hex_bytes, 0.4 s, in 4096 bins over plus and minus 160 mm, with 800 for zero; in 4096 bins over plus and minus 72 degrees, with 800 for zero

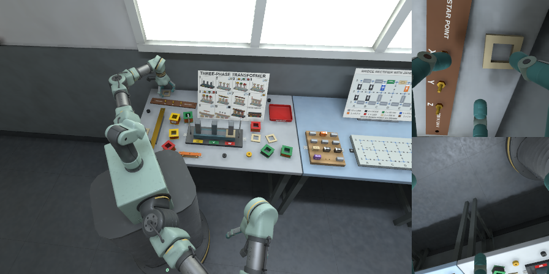R 133 922 222, 0 100 0, -51 0 86, 142, tips 0 -82 147, 71 41 147, -71 41 147. L -311 1111 1207, 1 100 8, -55 -6 84, 73, tips 0 44 147, 38 -22 147, -39 -22 146. Base. Camera 1175, -3 81 59, 100 3 0

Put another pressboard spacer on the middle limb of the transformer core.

8008008008008008000008008008008008008008008008007DB8378758008008007C0800800800800800800800800800800800800
